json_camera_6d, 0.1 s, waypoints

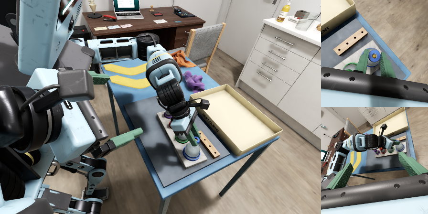R -77 -3 307, 48 -11 87, 54 82 -20, 110. L 127 116 619, 47 78 42, -43 61 -66, 26. Base. Camera 638, 7 -71 -70
{"right": {"position": [-0.077, -0.003, 0.307], "rotation": [0.689, -0.568, -0.449, 0.544, 0.815, -0.197], "gripper": 0.110}, "left": {"position": [0.127, 0.116, 0.619], "rotation": [0.772, -0.127, -0.622, -0.431, 0.614, -0.661], "gripper": 0.026}, "base": [0.000, 0.000, 0.000]}

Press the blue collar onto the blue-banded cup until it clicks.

{"right": {"position": [-0.078, -0.002, 0.307], "rotation": [0.690, -0.568, -0.450, 0.544, 0.816, -0.195], "gripper": 0.110}, "left": {"position": [0.126, 0.133, 0.636], "rotation": [0.775, -0.132, -0.618, -0.424, 0.617, -0.663], "gripper": 0.000}, "base": [0.000, 0.000, 0.000]}
